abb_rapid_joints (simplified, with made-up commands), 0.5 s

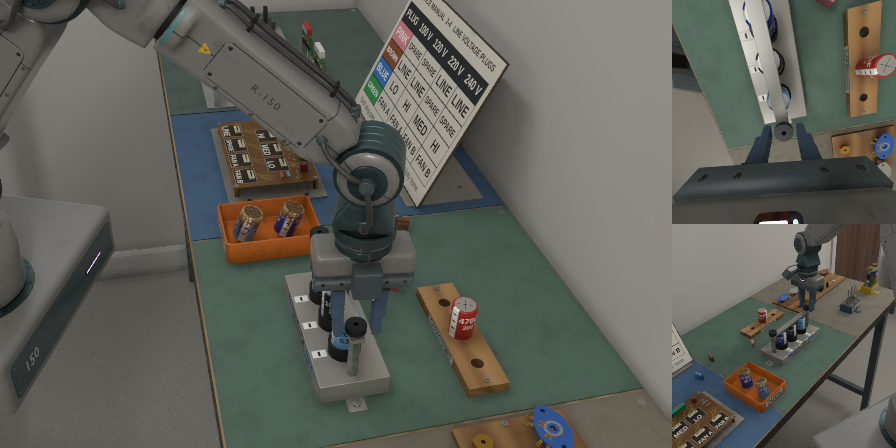R joints 13 31 11 98 -7 53 76, 582 -38 966, 0 1 -100, 97 26 0, 34. Torso joints 515. Base. Camera 620 -697 1592, -8 80 -59, 99 14 4
MoveAbsJ [12.7,30.7,11.3,97.5,-6.8,52.7,76.1], v10, fine, tool0;
g_MoveTo 34.3;
Set_torso [515.0];
Set_base [0.0,0.0,0.0];

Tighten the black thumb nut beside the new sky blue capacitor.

MoveAbsJ [23.4,32.8,26.3,97.4,-16.6,54.0,23.8], v150, fine, tool0;
